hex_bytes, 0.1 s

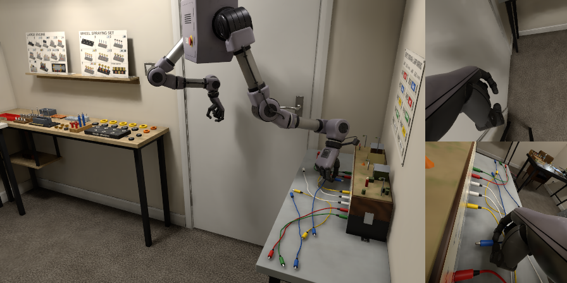R 481 611 1118, 24 97 0, -79 20 -59, 0, tips 14 34 109, 21 49 110, 5 45 64, -12 43 57, -28 40 51. L -14 508 1690, -47 87 -11, -84 -48 -24, 10, tips 15 -29 108, 22 -64 110, 5 -44 74, -11 -40 66, -27 -38 59. Base. Camera 646, -1 35 94, 100 3 0

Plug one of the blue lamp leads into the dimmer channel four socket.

83C7E1814800800800FEC8008008007FA7F37F9800800800800800800800800800800800800800800800E3D800800800800800800800800800800800800800800800800800800
